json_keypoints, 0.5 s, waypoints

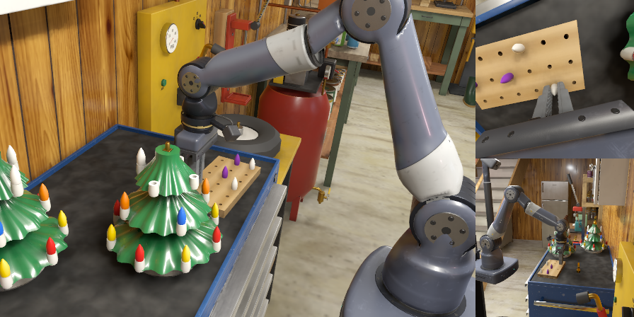R 539 52 35, 0 0 -100, -17 99 0, 13. Base. Camera 89 762 529, 40 -79 -46, -87 -49 9
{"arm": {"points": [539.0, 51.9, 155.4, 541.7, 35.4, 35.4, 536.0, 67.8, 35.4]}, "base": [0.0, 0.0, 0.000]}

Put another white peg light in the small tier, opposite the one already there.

{"arm": {"points": [534.0, 53.7, 177.8, 536.6, 41.6, 57.7, 531.9, 68.3, 58.0]}, "base": [-0.1, -0.3, 0.000]}
